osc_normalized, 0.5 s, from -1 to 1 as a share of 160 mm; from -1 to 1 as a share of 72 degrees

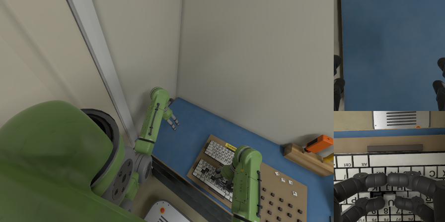R 389 -100 31, -22 0 -97, 2 100 -1, 0, tips 18 -9 128, 18 5 127, -18 14 131, -18 -14 131. L 489 332 134, 21 0 -98, 0 -100 0, 126, tips 18 74 147, 18 -74 147, -18 -74 147, -18 74 147. Base. Camera 96 46 787, 53 38 -75, 58 -81 0

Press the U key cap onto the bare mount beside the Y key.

[0.003, -0.004, -0.010, 0.000, 0.000, 0.000, 0.96, 0.000, -0.018, 0.014, 0.000, 0.031, 0.018, 0.000, 0.025, 0.019, 0.000, -0.025, 0.019, 0.000, 0.000, 0.000, 0.000, 0.000, 0.000, -1.00, 0.000, 0.000, 0.000, 0.000, 0.000, 0.000, 0.000, 0.000, 0.000, 0.000, 0.000, 0.000, 0.000, 0.000, 0.000]
